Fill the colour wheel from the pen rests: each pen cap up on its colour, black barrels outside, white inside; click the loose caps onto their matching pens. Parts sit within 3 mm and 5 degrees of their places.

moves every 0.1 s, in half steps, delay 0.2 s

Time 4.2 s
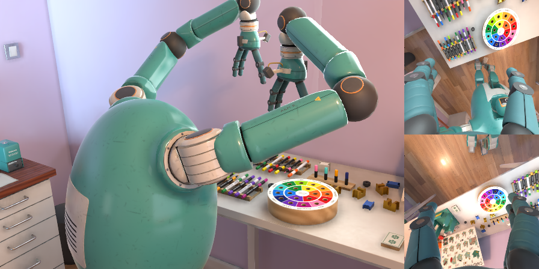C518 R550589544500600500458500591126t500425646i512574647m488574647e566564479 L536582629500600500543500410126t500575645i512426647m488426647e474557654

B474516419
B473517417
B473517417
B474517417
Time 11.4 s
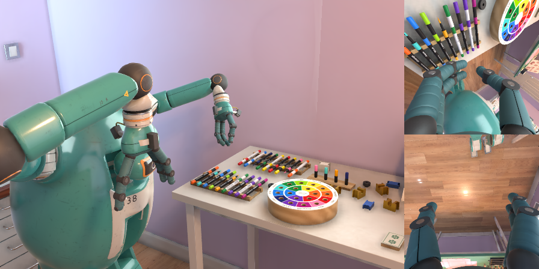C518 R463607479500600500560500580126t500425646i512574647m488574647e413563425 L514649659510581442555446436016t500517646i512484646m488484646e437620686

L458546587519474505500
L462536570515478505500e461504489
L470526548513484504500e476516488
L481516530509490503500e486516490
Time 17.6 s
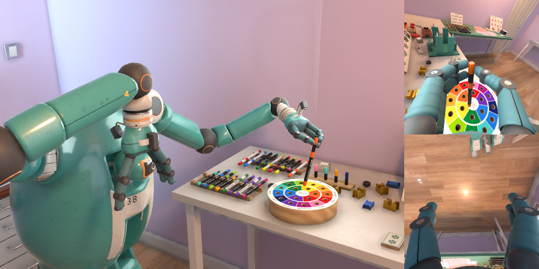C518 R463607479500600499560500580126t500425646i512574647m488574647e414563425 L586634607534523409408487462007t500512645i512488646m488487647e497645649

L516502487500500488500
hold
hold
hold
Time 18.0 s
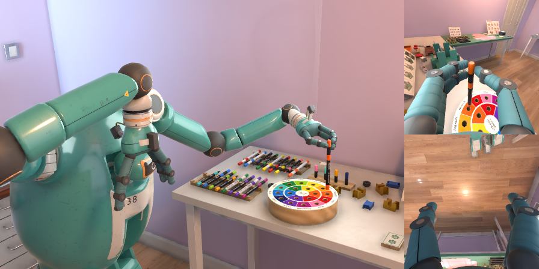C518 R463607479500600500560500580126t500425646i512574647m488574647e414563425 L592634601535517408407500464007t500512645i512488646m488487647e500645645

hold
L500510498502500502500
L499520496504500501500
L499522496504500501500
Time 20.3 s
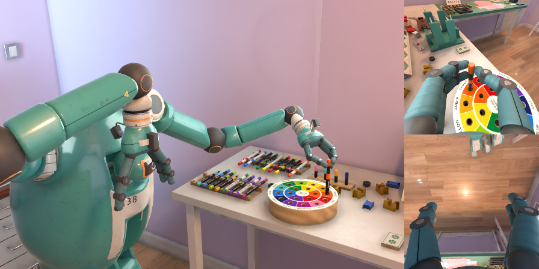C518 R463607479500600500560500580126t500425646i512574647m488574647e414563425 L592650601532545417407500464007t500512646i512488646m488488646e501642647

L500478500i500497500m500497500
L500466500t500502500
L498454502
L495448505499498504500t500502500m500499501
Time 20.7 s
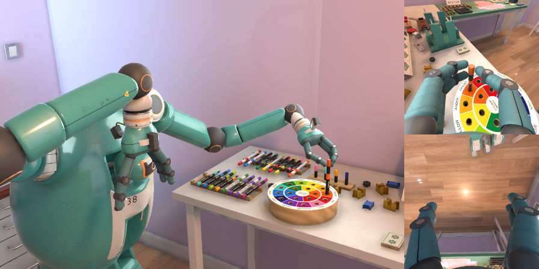C518 R463607479500600500560500580126t500425646i512574647m488574647e414563425 L592646601532546417407500464013t500516646i512485646m488486646e502641648

L487458508499496508500t500501500
L475476517500492514500
L445496536499484531500i500499500m500499500
L416512553498474545500
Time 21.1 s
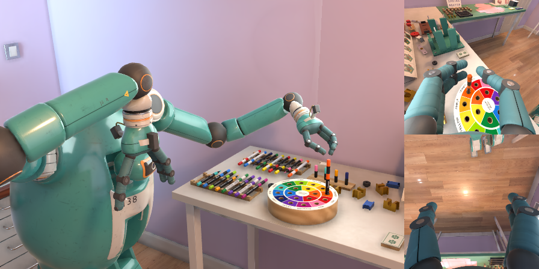C518 R463607479500600500560500580126t500425646i512574647m488574647e414563424 L590637602532547418408496462016t500517646i512485646m488484647e501638652

L403526562499468551500
L403536562499468553500
L405540561499466553500
L403542562501464551500
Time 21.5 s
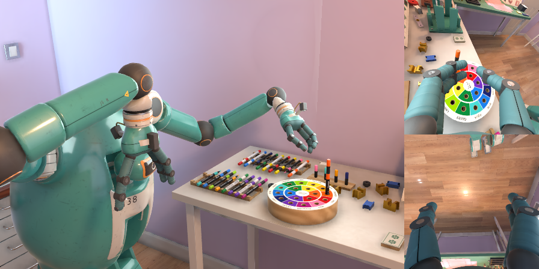C518 R463607479500600500560500580126t500425646i512574647m488574647e414563424 L572641614531557424423468444016t500517646i512484646m488484647e484640664

L403542562500462549500
L403542560500460547500
L405540559502458546500
L405540561502458544500e408496520
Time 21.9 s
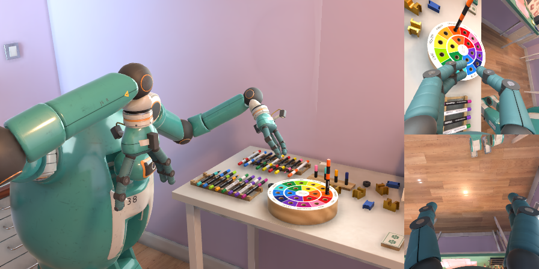C518 R463607479500600500560500580126t500425646i512574647m488574647e414563424 L551650628529568433458446427016t500517646i512484646m488484647e464641673

L405540561501456542500e407498512
L403540562503454542500e406494508
L403540562503452540500
L405540561503452538500
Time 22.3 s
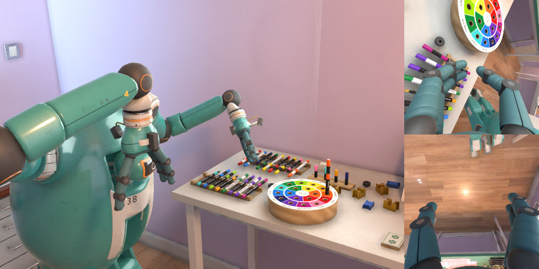C518 R463607479500600500560500580126t500425646i512574647m488574647e414563424 L530659641526578443503441420016t500517646i512484646m488484647e443640677

L405542559504452536500
L405540559506450533500
L410540556506452532500
L420538551505456526500
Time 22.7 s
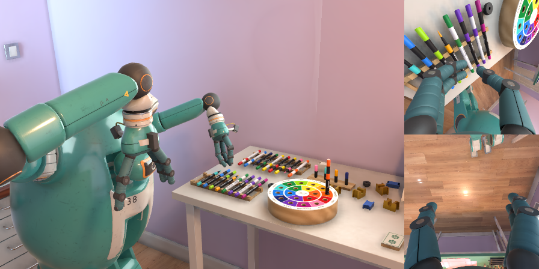C518 R463607479500600500560500580126t500425646i512574647m488574647e414563424 L509668655522586454547450428016t500517646i512484646m488484647e422637675

L447532534503470518500
L475526517502486510500
L491524506501496504500
L496520503502498502500
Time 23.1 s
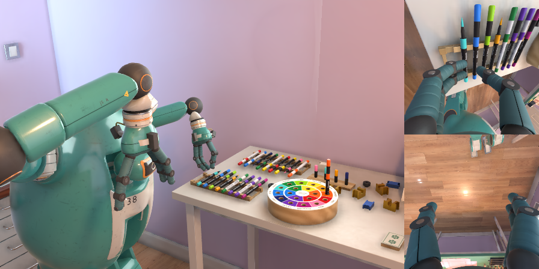C518 R463607479500600500560500580126t500425646i512574647m488574647e414563424 L495675664519591463573461443016t500517646i512484646m488484647e411635672

L500512502
L500504500
hold
hold
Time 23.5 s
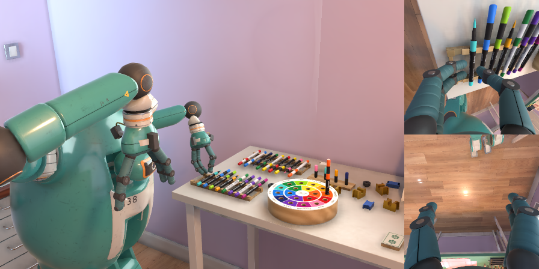C518 R463607479500600500560500580126t500425646i512574647m488574647e414563424 L494679665519591464574463444016t500517646i512484646m488484647e411636671

L503508495
L506518491
L506522491
L505520493
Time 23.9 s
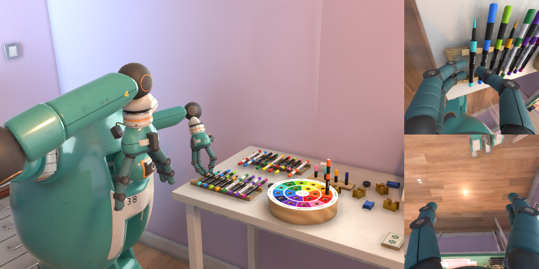C518 R463607479500600500560500580126t500425646i512574647m488574647e414563424 L494681664519591464574463444016t500517646i512484646m488484647e411637671

L503516493e505516491
L501510496e503514491
Le502504498
L500502500
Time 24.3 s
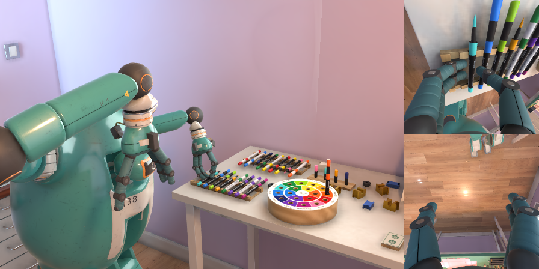C518 R463606479500600500560500580126t500425646i512574647m488574647e413563425 L495684663519591464574463444016t500517646i512484646m488484647e412640669

hold
hold
Lt500495500i500503500m500504500
Li500504500m500505500
Lt500494500i500504500m500505500
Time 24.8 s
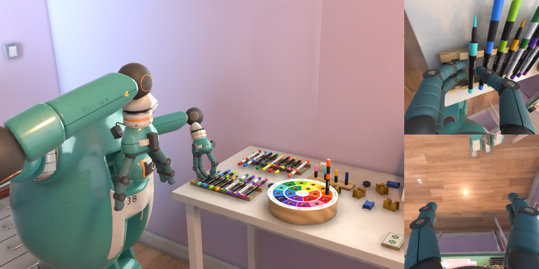C518 R463607479500600500560500580126t500425646i512574647m488574647e414563425 L495684663519591464574463444016t500517646i512484646m488484647e412640669

Lt500499500i500504500m500505500
Lt500498499i500501500m500501499
Lt500494497i500502499m500503498
L500498500t500491496i500504498m500504498
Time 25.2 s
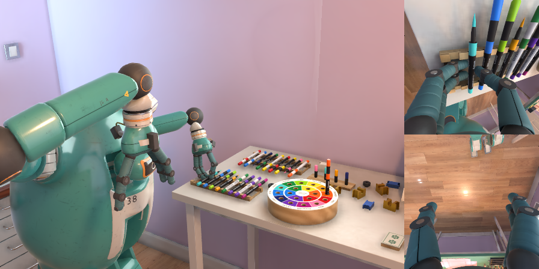C518 R463607479500600500560500580126t500425646i512574647m488574647e414563425 L495684663519591464574463444009t500514646i512487647m488487647e412640669

L500486500t500492497m500505498
L500470500
L504458499500500498500
L510456500501502496500
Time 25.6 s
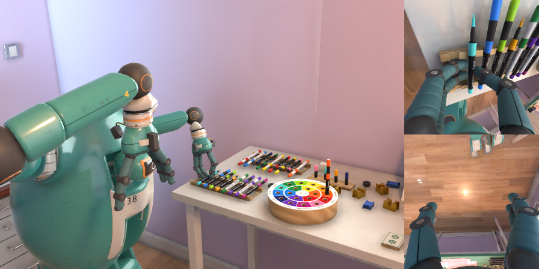C518 R463607479500600500560500580126t500425646i512574647m488574647e414563425 L495682663519591464574463444008t500512645i512487646m488487646e412638670

L529462501508504490500
L551470503515506481500
L581472500521510470500
L603472498527516459500
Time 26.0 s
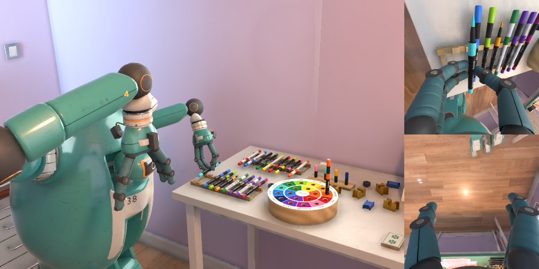C518 R463607479500600500560500580126t500425646i512574647m488574647e414563425 L500674663523592468571461441008t500512645i512487646m488487646e415637673

L612472490530522454500
L613472482532524450500
L611472470531526448500
L606470459531530446500
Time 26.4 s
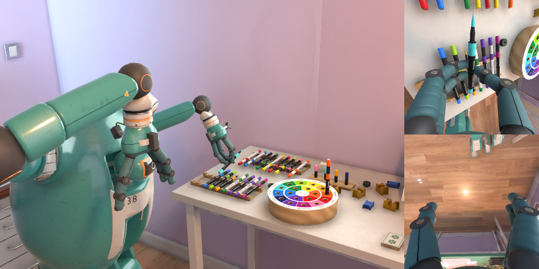C518 R463607479500600500560500580126t500425646i512574647m488574647e414563425 L522667662547586480549456424008t500512645i512487646m488487646e425642673

L596470446531534444500
L584472434528536442500
L570474423524538443500
L556476413523540445500
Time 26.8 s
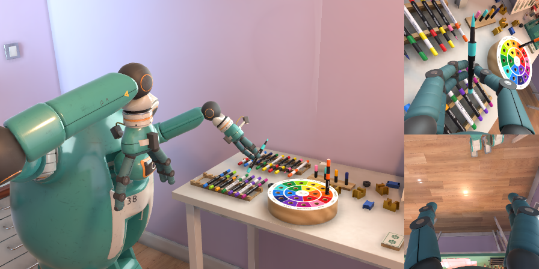C518 R463607479500600500560500580126t500425646i512574647m488574647e414563425 L543661654571569484517461409008t500512645i512487646m488487646e432648670

L538482404521542448500
L525490400519542448500
L509498411514538455500
L497502427510532466500e500476524
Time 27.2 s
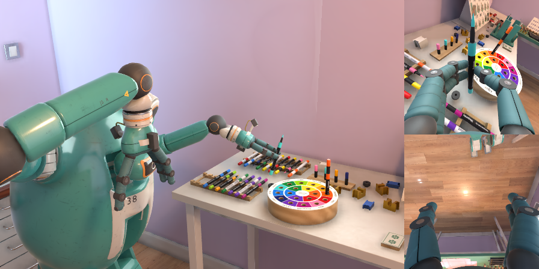C518 R463607479500600500560500580126t500425646i512574647m488574647e414563425 L556655635586540469476479405008t500512645i512487646m488487646e435655664

L493504446508524476500
L494504465503516483500
L497502482501508492500
hold
